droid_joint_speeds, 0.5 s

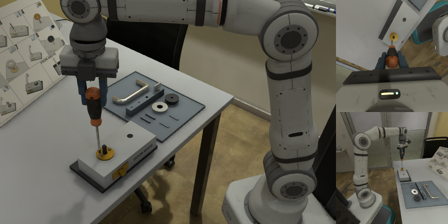R joints 23 11 81 0 88 -93, 511 -186 247, 0 0 -100, -94 34 0, 31. Torso joints 242. Base. Camera 567 418 691, -28 -73 -62, -95 32 5

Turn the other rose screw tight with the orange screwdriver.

[0.00, 0.00, 0.05, 0.00, -0.04, -0.89, 0.81, 0.000, 0.000, 0.000, 0.000]
